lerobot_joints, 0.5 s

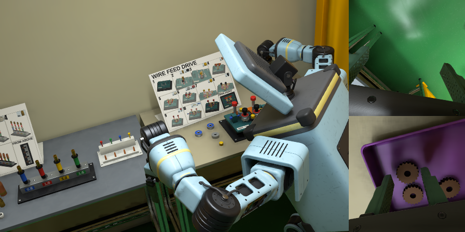R joints 110 82 -82 75 -93 82 28, 468 -655 38, 9 -6 -99, -57 -82 0, 43. L joints 27 109 25 116 117 -100 33, 373 421 248, 0 0 -100, 0 100 0, 110. Torso joints 358. Base. Camera -249 1123 1118, 51 -67 -54, -84 -53 -14
{"right_j1.pos": 110.4, "right_j2.pos": 81.8, "right_j3.pos": -82.3, "right_j4.pos": 75.2, "right_j5.pos": -93.4, "right_j6.pos": 82.1, "right_j7.pos": 28.0, "right_grip.pos": 39, "left_j1.pos": 27.2, "left_j2.pos": 109.3, "left_j3.pos": 25.3, "left_j4.pos": 115.7, "left_j5.pos": 117.1, "left_j6.pos": -99.9, "left_j7.pos": 33.0, "left_grip.pos": 100, "t1.pos": 358.4, "forward.pos": 0.0, "left.pos": 0.0, "turn_left.pos": 0.0}

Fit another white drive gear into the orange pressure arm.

{"right_j1.pos": 115.7, "right_j2.pos": 80.3, "right_j3.pos": -76.0, "right_j4.pos": 88.3, "right_j5.pos": -94.7, "right_j6.pos": 95.1, "right_j7.pos": 41.5, "right_grip.pos": 39, "left_j1.pos": 27.2, "left_j2.pos": 109.3, "left_j3.pos": 25.3, "left_j4.pos": 115.7, "left_j5.pos": 117.1, "left_j6.pos": -99.9, "left_j7.pos": 33.0, "left_grip.pos": 100, "t1.pos": 358.4, "forward.pos": -0.1, "left.pos": 0.0, "turn_left.pos": 0.0}
